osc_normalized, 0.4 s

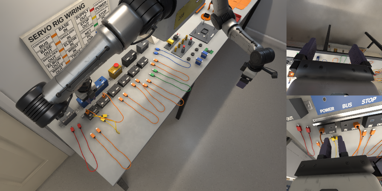R -185 -386 911, 4 -1 -100, 0 100 -1, 22. L 403 198 944, 0 0 -100, 0 -100 0, 94. Base. Camera 339 -601 1760, -32 40 -86, 79 61 0

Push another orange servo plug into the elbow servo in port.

[0.159, 0.396, 0.033, 0.003, 0.439, -0.002, 0.07, 0.000, 0.000, 0.000, 0.000, 0.000, 0.000, -1.00, 0.000, 0.000, 0.000]
